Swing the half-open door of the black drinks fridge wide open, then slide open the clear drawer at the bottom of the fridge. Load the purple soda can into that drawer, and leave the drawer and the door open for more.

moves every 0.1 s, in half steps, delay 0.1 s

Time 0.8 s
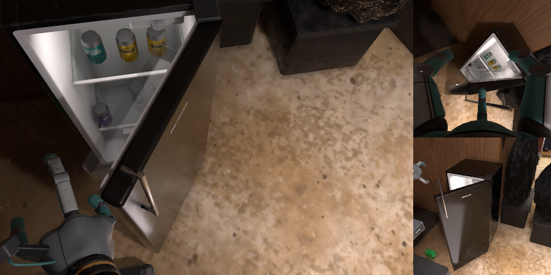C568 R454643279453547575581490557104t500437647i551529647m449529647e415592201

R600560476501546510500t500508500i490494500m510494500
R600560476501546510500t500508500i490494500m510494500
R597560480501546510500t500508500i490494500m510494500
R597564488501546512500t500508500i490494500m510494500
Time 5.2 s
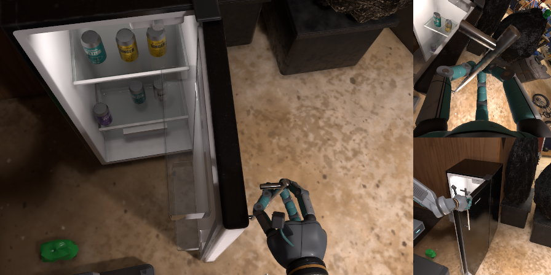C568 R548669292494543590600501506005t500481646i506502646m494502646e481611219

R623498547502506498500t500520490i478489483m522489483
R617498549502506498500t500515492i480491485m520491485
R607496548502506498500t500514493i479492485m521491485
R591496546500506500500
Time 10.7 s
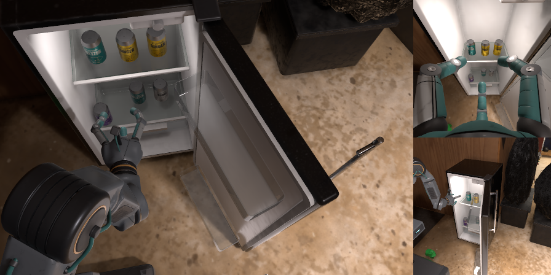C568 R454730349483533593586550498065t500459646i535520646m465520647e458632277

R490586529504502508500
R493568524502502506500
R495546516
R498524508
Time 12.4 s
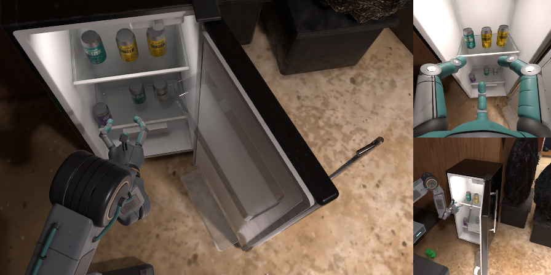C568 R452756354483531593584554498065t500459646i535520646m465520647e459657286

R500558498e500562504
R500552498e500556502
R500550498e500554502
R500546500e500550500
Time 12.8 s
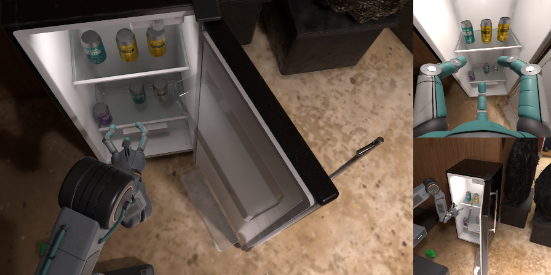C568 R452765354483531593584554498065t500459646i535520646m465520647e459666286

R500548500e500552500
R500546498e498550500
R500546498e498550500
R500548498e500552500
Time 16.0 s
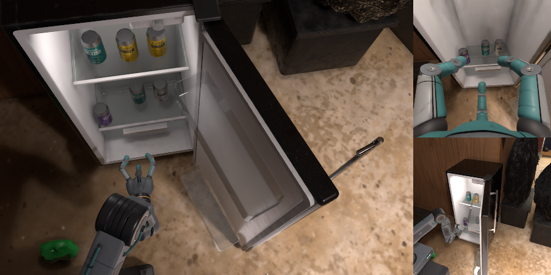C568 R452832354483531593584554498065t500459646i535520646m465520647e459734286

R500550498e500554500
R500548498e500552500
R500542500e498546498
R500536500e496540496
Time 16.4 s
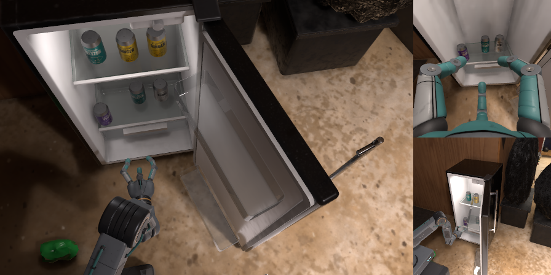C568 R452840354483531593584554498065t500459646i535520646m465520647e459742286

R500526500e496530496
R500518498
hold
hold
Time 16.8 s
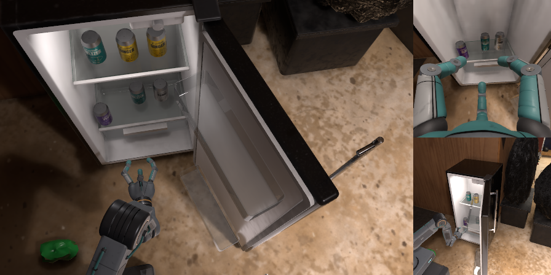C568 R452844354483531593584554498065t500459646i535520646m465520647e459746286

hold
hold
hold
R498508500e498512500
R498522500e498526500
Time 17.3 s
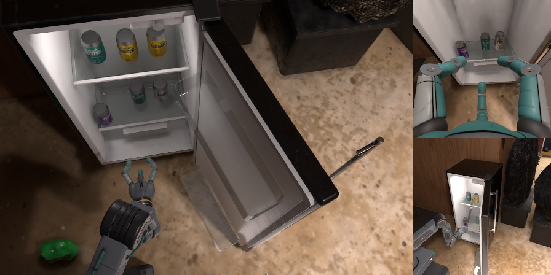C568 R452844354483531593584554498065t500459646i535520646m465520647e459746286

R500542500e500546502
R500556498e502560504
R500564498e504566506
R500558498e502560504
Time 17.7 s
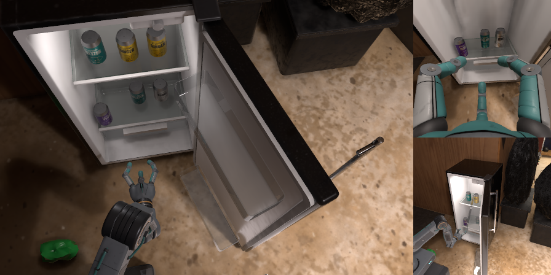C568 R452854354483531593584554498065t500459646i535520646m465520647e459755286

R500550500e500554502
R500546500e500550500
R500546500e500550500
R500546500e500550500
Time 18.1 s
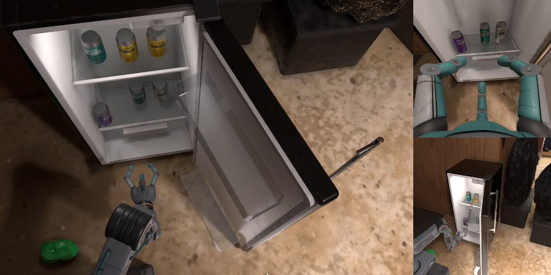C568 R452861354483531593584554498065t500459646i535520646m465520647e459763287

R500540498e498544498
R500528498e496532494
hold
hold
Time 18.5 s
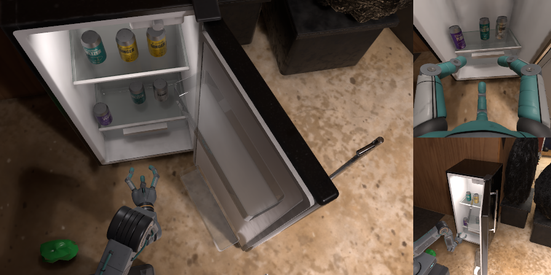C568 R452866354483531594584554498065t500459646i535520646m465520647e459769286

hold
hold
R495514512499504510500t500501500i499500500m501500500
R488530525501506520500
R482550541500508530500
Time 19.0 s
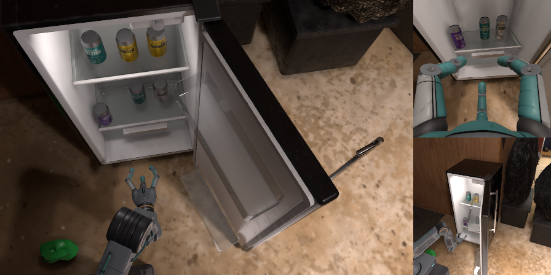C568 R452868355483531594583556497065t500460646i535520646m465520647e458771287

R479562551500510536500
R477570557497512542500
R474572561497514544500
R474574561497514546500
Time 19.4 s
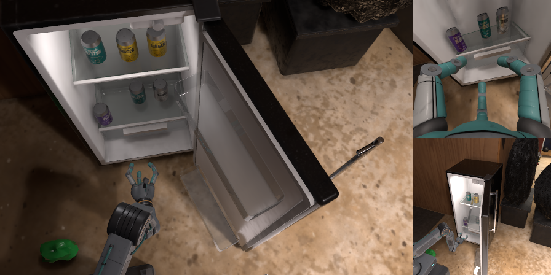C568 R448879364482528594567574491064t500460646i534520646m466520647e455784294

R474574561497514546500
R474574561497514546500
R474574561497514544500
R472574560497514544500
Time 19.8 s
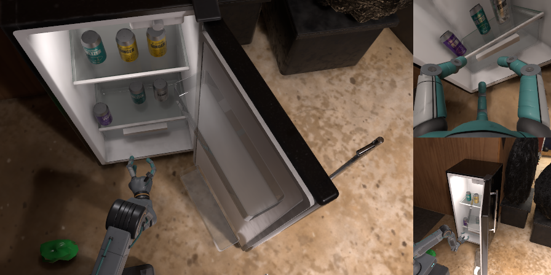C568 R444890373482525595548587486064t500460646i534520646m466520647e450799299

R472572560497514544500
R472574560497514544500
R474572563497514544500
R474570571498512540500
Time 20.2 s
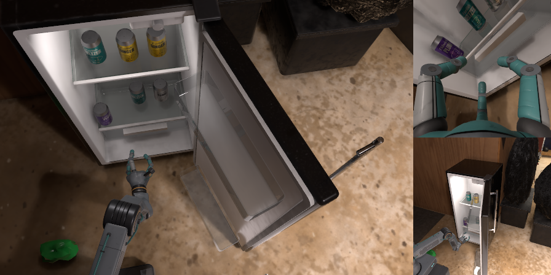C568 R439902383484522596524595482064t500460646i534520646m466520647e444815301

R475562579498512534500
R477550587499508524500
R479536589
R483522583
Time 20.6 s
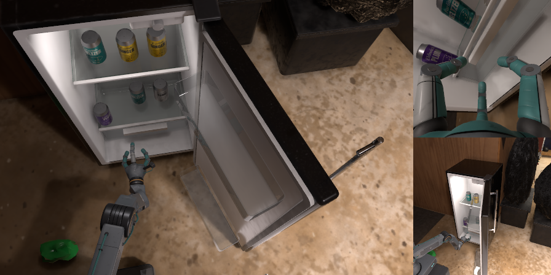C568 R435913398485521597504598480064t500460646i534520646m466520647e438831301

R486512573
R490504560
R493500550
R494498538
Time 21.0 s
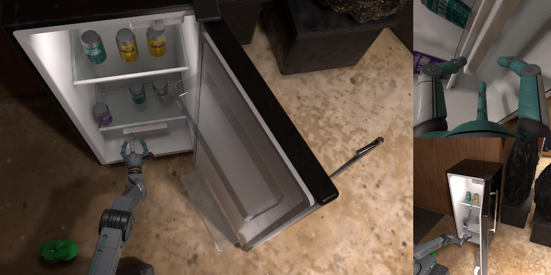C568 R433915408485521597503598480064t500460646i534520646m466520647e435842298

R496496530
R497498518
hold
R500498502
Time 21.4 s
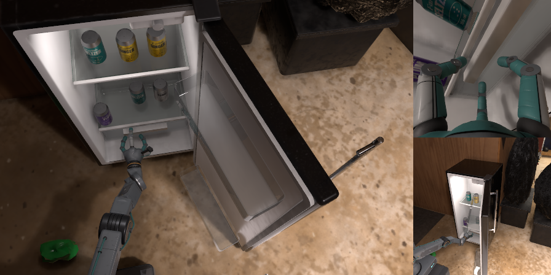C568 R432915413485521597503598479064t500460646i534520646m466520647e434846297

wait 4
R500496500
hold
hold
R500496500t500505500i496497500m505497500
hold
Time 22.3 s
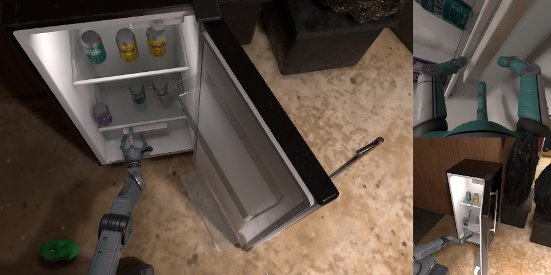C568 R432915413486521597504598480063t500460646i534520646m466520647e434846297

hold
Rt500505500i496498500m505497500
Rt500505500i496498500m505497500
Ri496498500m505497500
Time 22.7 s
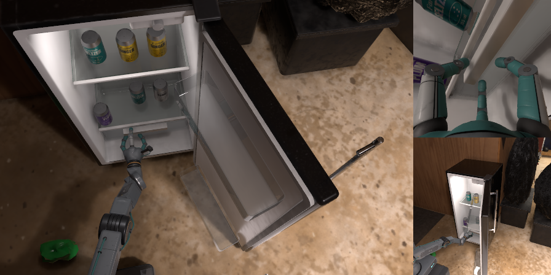C568 R432915413486521597504598480049t500468646i529517646m473516647e434846297

Rt500505500i496498500m505497500
Rt500505500i496498500m505497500
Rt500499500i496498500m505497500
Rt500499500i496498500m505497500
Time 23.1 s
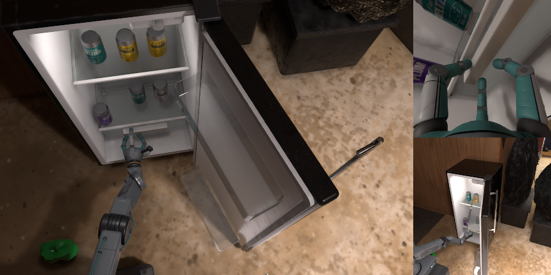C568 R432915413486521597504598480039t500471647i525514646m478513647e434846297

Ri496498500m505497500
Ri496498500m505497500
Ri496497500m505497500
Ri496497500m505497500
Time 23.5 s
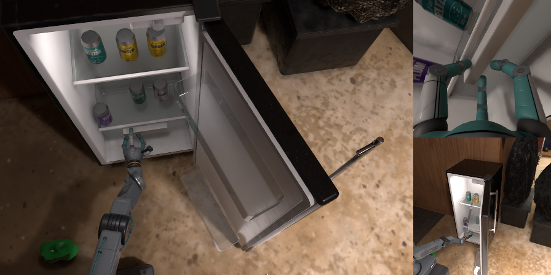C568 R432915413486521597504598480033t500469647i520512646m484510647e434846297

Ri496497500m505497500
Ri496498500m505497499
Ri496498500m506496499
Ri496498500m506496499
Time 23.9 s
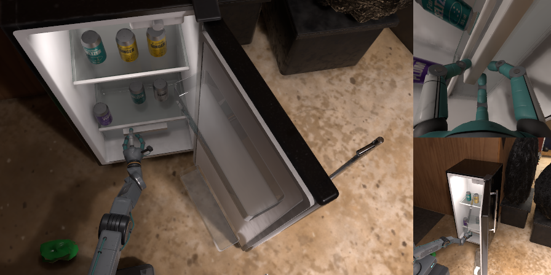C568 R432915413486521597504598480027t500469647i516509647m488508647e434846297

Ri496498500
Ri496497500m506496499
Ri496497500m506495499
Ri495497500m506495499
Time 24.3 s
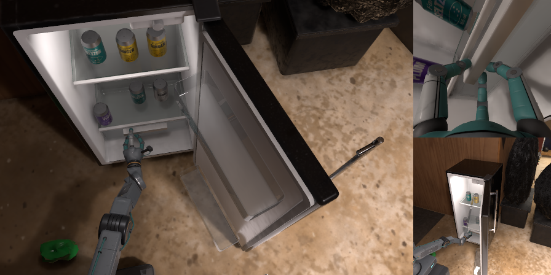C568 R432915413486521597504598479022t500469647i513508647m491507648e434846297

Ri495497499
Ri494496499
Ri494496499
Ri494495499
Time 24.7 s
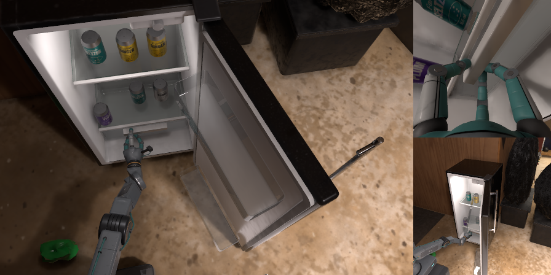C568 R432915413486521597504598479019t500469647i510507648m493506649e434846297

Rt500505499i493495496m509493495
Rt500515495i483489488m520487486
Rt500523491i474484478m529482476
Rt500525489i472482475m531480472
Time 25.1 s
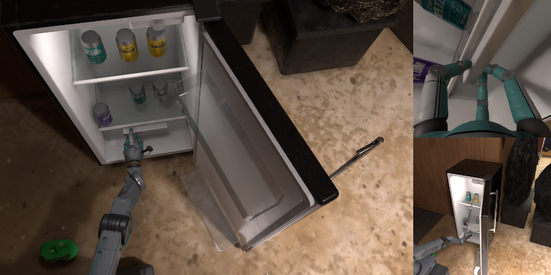C568 R432915413486521597504598480014t500471646i506506647m495505648e434847297

R503496488m531480472
R506498466
R512498441
R517498413498500500500
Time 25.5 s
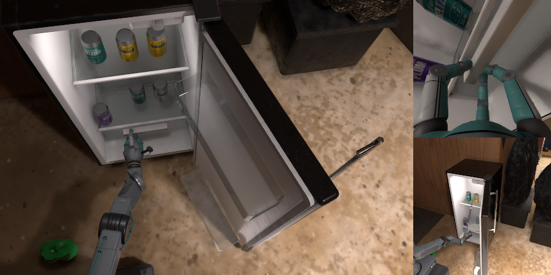C568 R432915411485520597503598480013t500472646i506506647m495506648e435843298

R520498393
R521498387496500500500
R521498389
R521498389
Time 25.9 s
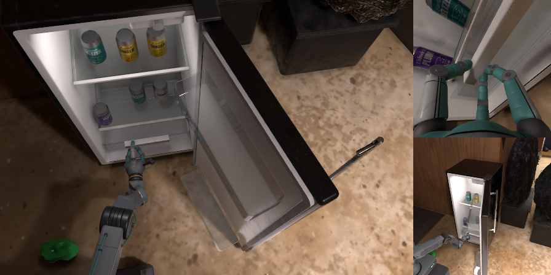C568 R436915394486521597504598479013t500472646i506506647m495505648e439830301

R521498391496500500500
R520498393
R518498399
R517498409
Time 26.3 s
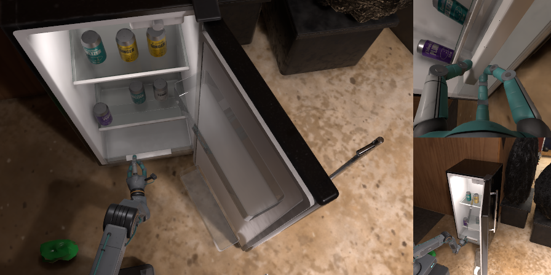C568 R439915376486522596504597478013t500472646i506506647m495506648e444824301

R515498423
R512498439496500500500
R509498456
R506498472
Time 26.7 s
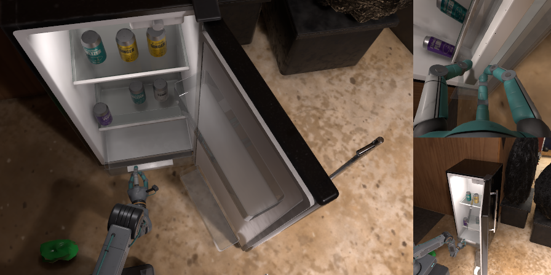C568 R441915367486523596504597477013t500472646i506506647m495506648e448822300

hold
hold
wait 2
Rt500482501i507501500m498501499
Rt500479502m494504500
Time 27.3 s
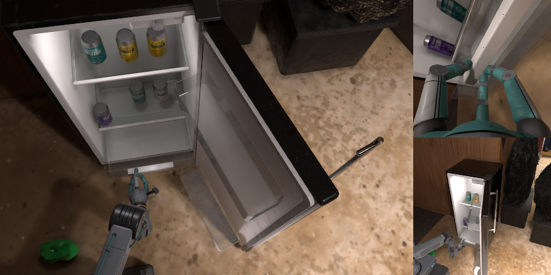C568 R441915366486523596504597477013t500472646i506506647m495506648e448821300

Rt500479502i507501500
Rt500479500i508501500m494504500
Rt500482499i509499499m493503499
Rt500486500i509498499m493503500
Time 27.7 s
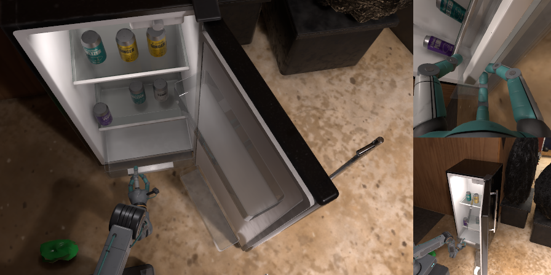C568 R441915366486524596504597476044t500443647i515509646m489510648e448821300

Rt500492500i509499499m491504501
Rt500496501i508501499m489506502
Ri506503499m489506502
Ri505506498m489506501
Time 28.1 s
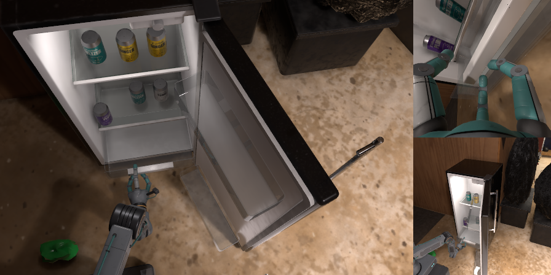C568 R441915366486524596504597476063t500434648i523509645m478516649e448821300

Ri506509500m492505501
Rt500498499i509509501m493503499
Rt500497499i509507502m495501498
Rt500496499i506503502m496500498
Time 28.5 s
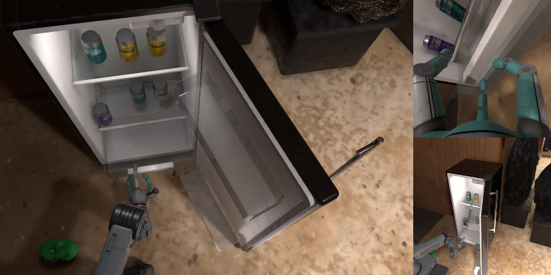C568 R441915366486524596504597476078t500433647i531519645m469520649e448821300

Rm497500498
hold
R500500500t500499500
hold
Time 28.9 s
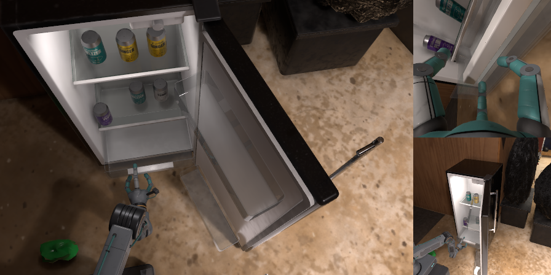C568 R441915366486524596504597476083t500430647i534520647m466520647e448821300

hold
hold
R503498478
R507498456
R512488435500498492500
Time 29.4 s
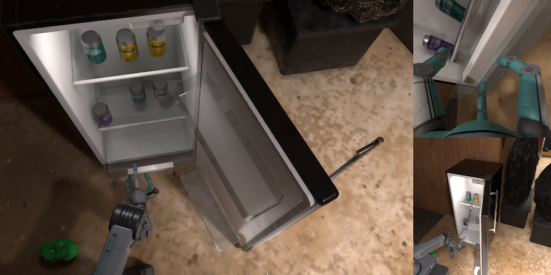C568 R441915364486524596504597476084t500429647i534520647m466520647e449821300

R514476429501494484500
R511454443500490472500
R506436466500486464500
R503424486499486458500
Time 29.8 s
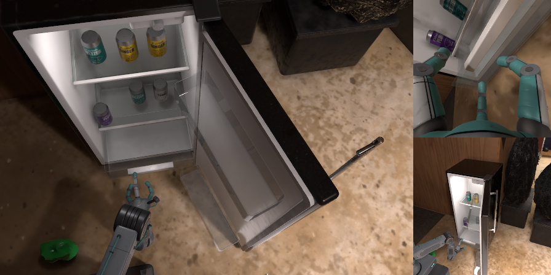C568 R443911354485526595514596476084t500429647i534520647m466520647e454814298

R500420494499484456500
R498418498499484454500
R498418500499484454500
R496422508499484454500
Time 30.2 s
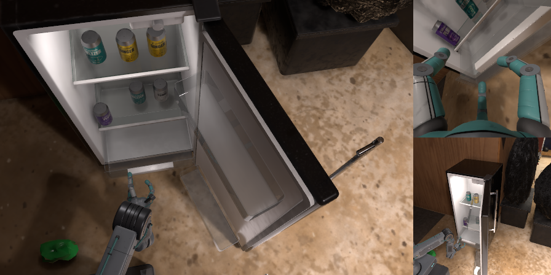C568 R443899353484530594540589478084t500429647i534520647m466520647e454799297

R493426518499484454500
R488434531499482454500
R481440543499482454500
R476448559501482454500
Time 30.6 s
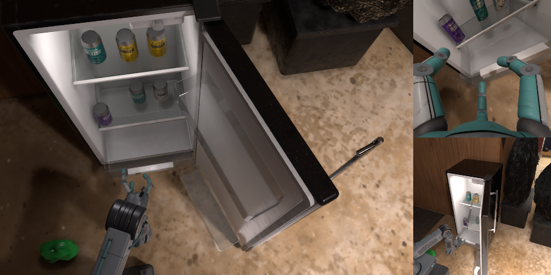C568 R442887356484535592564575482084t500429647i534520647m466520647e451785295

R470452572501480454500
R465460586501480456500
R460464600501480456500
R458470608501480456500
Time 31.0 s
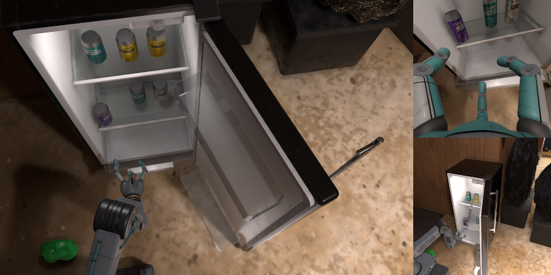C568 R437881368483539591582556491084t500429647i534520647m466520647e443778295

R453472613501480456500
R453474615501478456500
R453474617501478456500
R453476613501480456500
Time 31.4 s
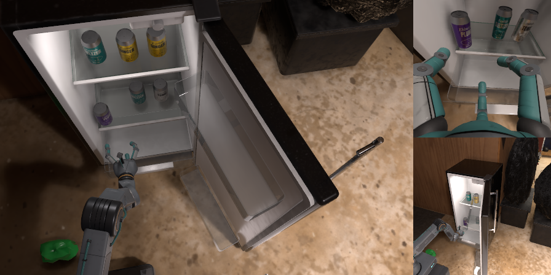C568 R428876389483543588595531504084t500429647i534520647m466520647e435779297

R453474609501480458500
R458476600500482462500
R465480588500484466500
R472482570500488472500
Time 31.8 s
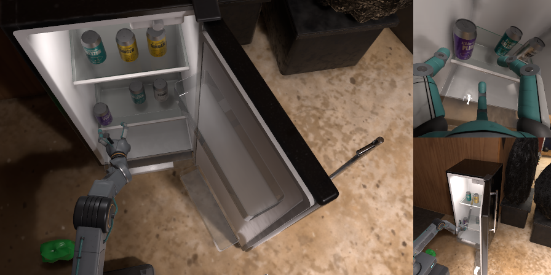C568 R421873406483547587599509514084t500429647i534520647m466520647e429784299

R479486553501492478500
R488490533
R493494516500496494500
hold
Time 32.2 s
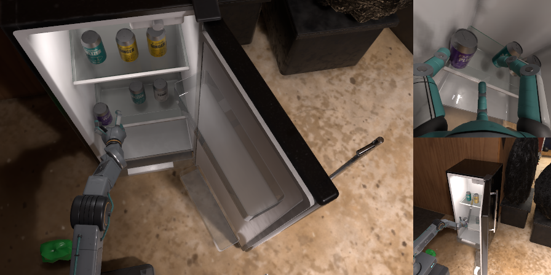C568 R418872412485548586598500518084t500429647i534520647m466520647e426788300

hold
hold
hold
R500514504502498500500
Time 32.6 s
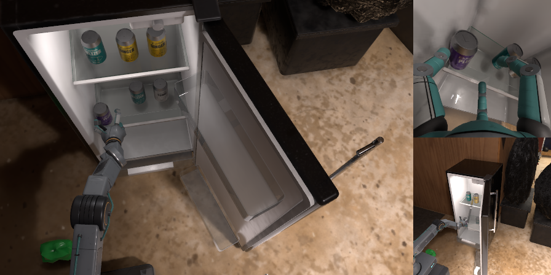C568 R418872413484548586598499519084t500429647i534520647m466520647e426788300

R498534508504494500500
R495556514506490502500
R495564518508486502500
R493564522508486502500
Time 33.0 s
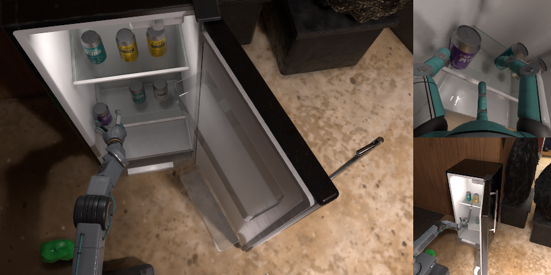C568 R417880415479546586597500524084t500429647i534520647m466520647e428797302

R492556526506488500500
R490542525504492500500
R492526526
R493514522
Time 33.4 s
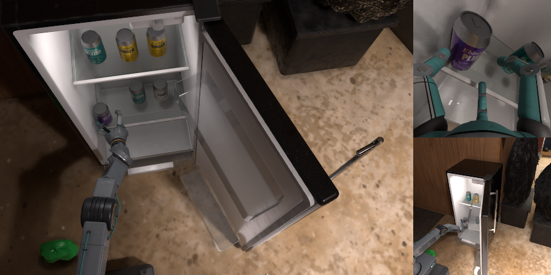C568 R416887419475544586596499528084t500429647i534520647m466520647e428810303

R495506520
R501502514
R508500508
R516498507
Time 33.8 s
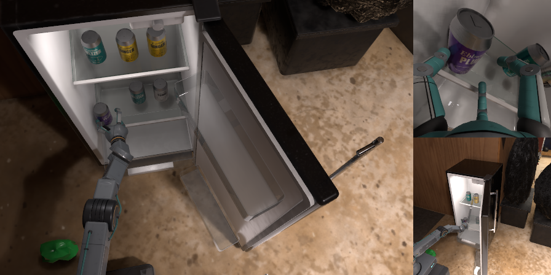C568 R416888422475544586596499529084t500429647i534520647m466520647e428815303

R522498505t500498500
R524498507t500496499
R520496505t500495499
R508496502t500495499
